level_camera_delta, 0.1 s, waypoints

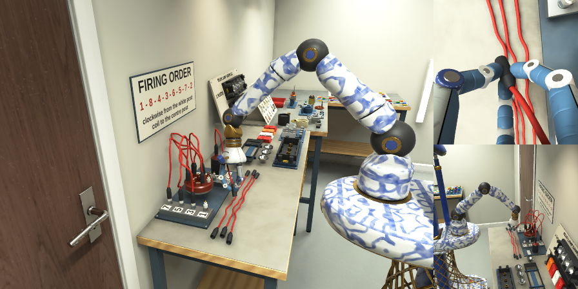R 49 529 898, 0 96 -29, -48 26 84, 10, tips 0 -13 145, 12 7 145, -11 6 146. Base. Camera 623, -1 37 93, 100 3 0

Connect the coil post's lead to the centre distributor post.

R484468523520485512518t500527482i466480469m535482470 B500500500
